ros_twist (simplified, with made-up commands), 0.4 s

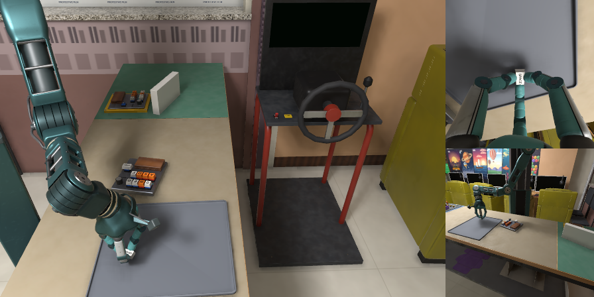R 69 -412 833, 0 0 -100, -100 -9 0, 14, tips 0 -15 152, 14 8 152, -12 7 152. Base. Camera -61 -949 1495, 50 64 -58, 79 -62 1

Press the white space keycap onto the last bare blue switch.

twist: {linear: {x: 0.118, y: 0.097, z: 0.094}, angular: {x: -0.09, y: 0.00, z: 0.26}}
gripper: {position: 0.000}
thumb: {thumb_x: 0.000, thumb_y: 0.000, thumb_z: 0.000}
index: {index_x: 0.000, index_y: 0.000, index_z: 0.000}
middle: {middle_x: 0.000, middle_y: 0.000, middle_z: 0.000}
cmd_vel: {linear: {x: 0.000, y: 0.000}, angular: {z: 0.000}}
